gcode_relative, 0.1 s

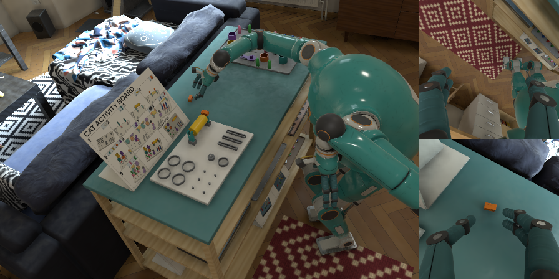R 607 -332 861, 57 -20 -80, -9 -98 18, 47, tips 0 -32 146, 12 32 146, -12 32 146. L 241 378 1007, 0 0 -100, 0 -100 0, 126, tips 0 75 145, 12 -74 147, -12 -74 147. Base. Camera 494 1008 1923, 5 -69 -72, -99 8 -14

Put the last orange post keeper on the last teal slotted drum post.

T1 G91 G1 X1.0 Y-0.3 Z2.0 A1.2 B3.8 C0.1 S47.3
